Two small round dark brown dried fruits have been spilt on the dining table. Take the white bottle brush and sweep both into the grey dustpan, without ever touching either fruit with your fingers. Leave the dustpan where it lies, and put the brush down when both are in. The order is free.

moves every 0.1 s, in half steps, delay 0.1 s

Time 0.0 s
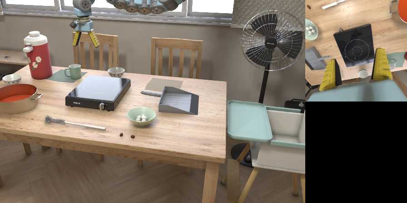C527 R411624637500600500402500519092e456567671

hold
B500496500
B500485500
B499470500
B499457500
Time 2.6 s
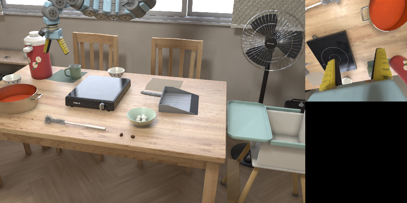C527 R366638647500600500402500519092e411579680

R498528499e500530500
R500532500e500534500
R502540501e500540500
R502544501e500544500
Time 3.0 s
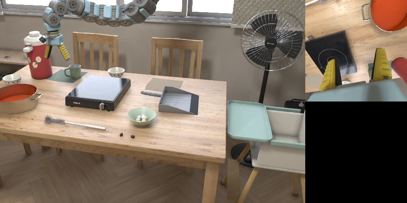C527 R366646647500600500402500519092e411587680

R500542500e500544500
R500542500e498544499
R500544500e500544500
R500540500e498542499
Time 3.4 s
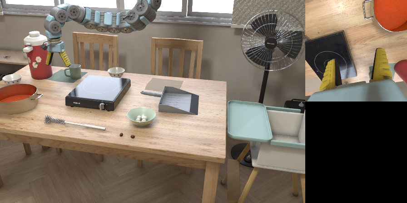C527 R366656647500600500402500519092e411597680

R500530500e496536500
R498516499
hold
hold
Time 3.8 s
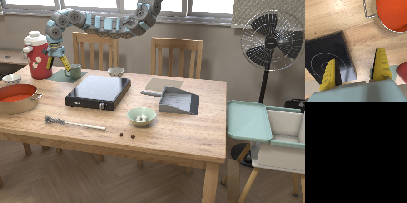C527 R366661647500600500402500519092e411604680

hold
hold
hold
R502512496500498500500
R504528488500494500500e501526494
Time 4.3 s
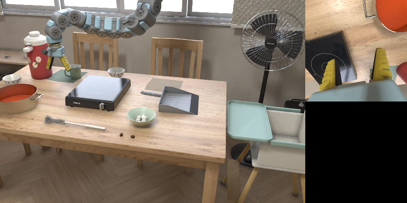C527 R366661647500600500402500519092e411604680

R511548470500484500500e504542479
R516562447500474500500e515542458
R526566424500462500500e521540439
R534558409499454502500e523536431
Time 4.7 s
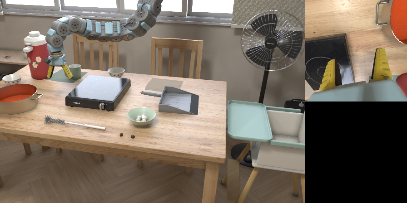C527 R369673638501600500400501504092e412611675

R542544402499450502500
R549532397499446502486
R553520399499446502500e533510425
R552516405499448502477e533504427
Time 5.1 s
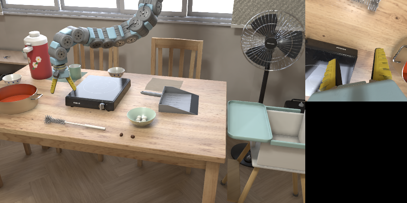C527 R379682617500600500406501465083e418618658

R552532414499452502500
R554552422500454500486
R558550427500456500500
R559536425499456502486
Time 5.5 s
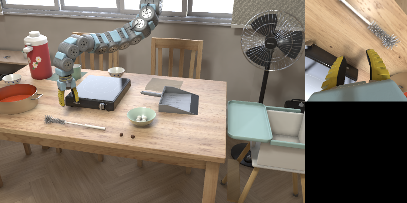C527 R391690598501600501425501433055e426622642

R561528430499456502500
R565524432498456499486
R566522435500456500500
R564520438500460500500
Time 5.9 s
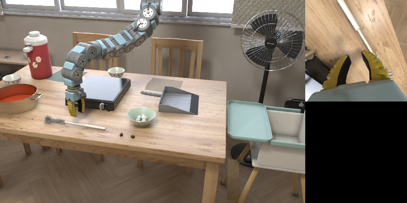C527 R404696582500600500452500412033e436625630

R559514447498466499500
R545510461499472502500
R532508474499480502500
R520506483498488499500
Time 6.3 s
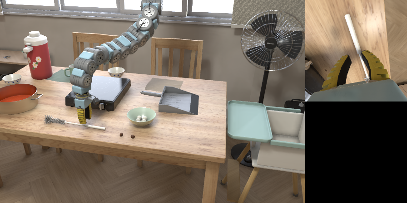C527 R417699571500600500477500403033e445627620

R505504494500494500500
hold
hold
hold
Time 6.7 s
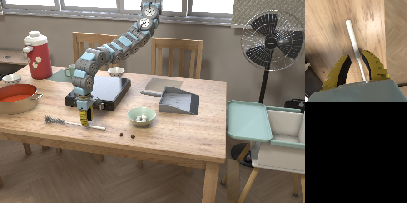C527 R418700570500600500479500402033e446627619

hold
R502500496
R504500493
R505504491
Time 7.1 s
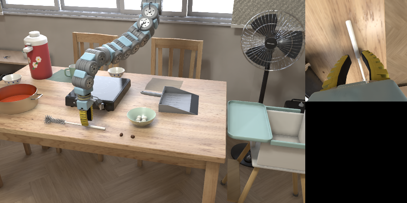C527 R418700570500600500479500402033e446627619

R505510496
R503512499
R501512503
R500510500
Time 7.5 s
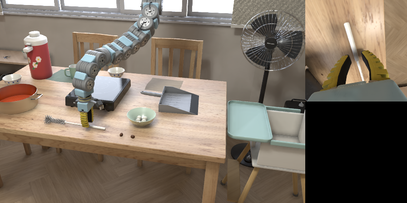C527 R419702569500600500479500402033e447627617

R500510500
R500508500
R498508499
R498510499
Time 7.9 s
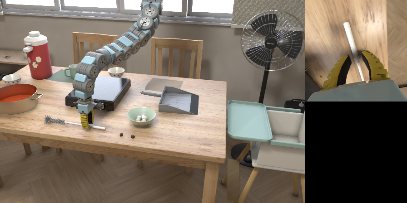C527 R419705569500600501479501402033e448628616

R499510497
R500510500
R500510500
R499510502
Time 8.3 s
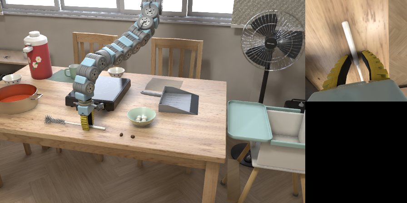C527 R419707569500600500479500402033e448628616

R499510502
R500500500
hold
hold
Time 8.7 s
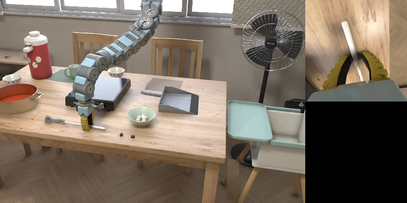C527 R419707569500600500479500402033e448628615

hold
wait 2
R501502503
R501502503500500500467
hold
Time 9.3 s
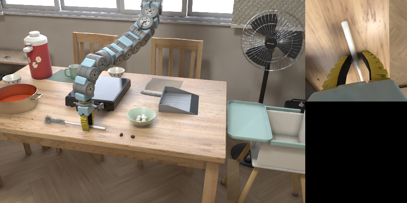C527 R419707569500600500479500402033e448629616

hold
hold
hold
hold
